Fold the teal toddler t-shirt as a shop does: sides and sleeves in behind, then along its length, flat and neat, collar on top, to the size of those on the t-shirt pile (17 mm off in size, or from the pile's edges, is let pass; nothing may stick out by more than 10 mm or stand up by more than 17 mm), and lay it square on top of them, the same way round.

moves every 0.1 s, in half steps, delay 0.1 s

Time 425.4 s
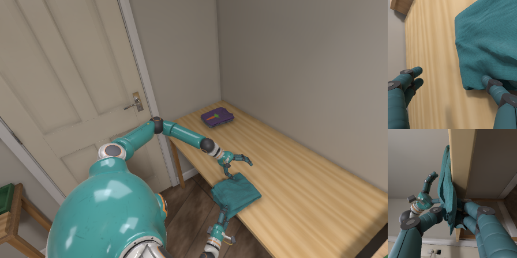C536 R512724387546492588507600505000t500486644i512504645m488503644e509696272 L536709432569571486428566481105t500561646i512439647m488439647e430651473

L496496499
L498490498
L500482500t500504499
L500476500
L500472500t500500499
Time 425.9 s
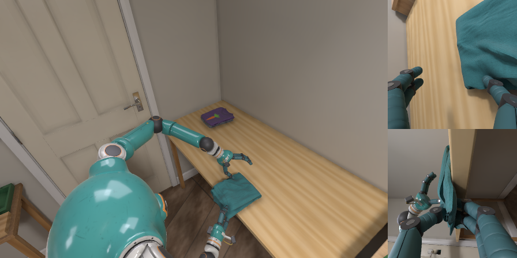C536 R512724387546492588507600505000t500486644i512504645m488503644e509696272 L535705432569571486428567481108t500564645i512439647m488439647e429650474

L500472500t500498500
L497478505
L491486506
L487488509
L488486511
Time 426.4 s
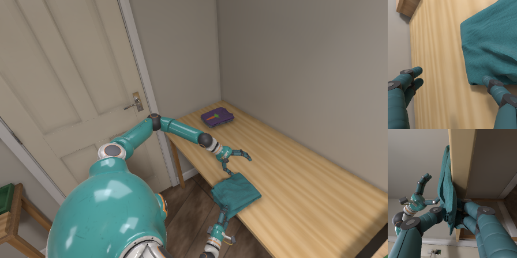C536 R512724387546492588507600505000t500486644i512504645m488503644e509696272 L534700432569571486428567481106t500562645i512439647m488439647e428647475

L486486511
L483486509
L482486512
L480486510e481484508
L478488510501496496500e475490509
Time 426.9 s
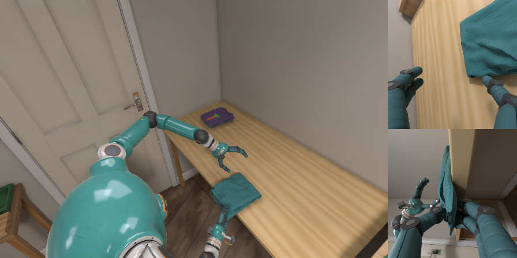C536 R512724387546492588507600505000t500486644i512504645m488503644e509696272 L530696436569571486428567481106t500562645i512439647m488439647e423644477

L476492511504492489500e467500510
L470494512504490487500
L467492510504490487500
L467494508506490487500
L465494509505488485500
